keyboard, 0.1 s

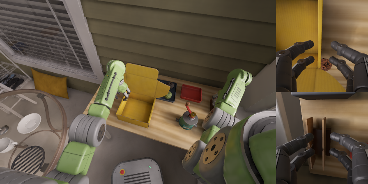R 542 702 384, 16 99 -5, -95 17 28, 32, tips 18 -24 146, 18 24 146, -18 24 146, -18 -24 146. L -110 671 428, 0 100 0, -96 0 29, 32, tips 18 24 147, 18 -24 147, -18 -24 147, -18 24 147. Base. Camera 803, 0 82 57, 100 0 0

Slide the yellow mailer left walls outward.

L> d2 f13 e1 x1
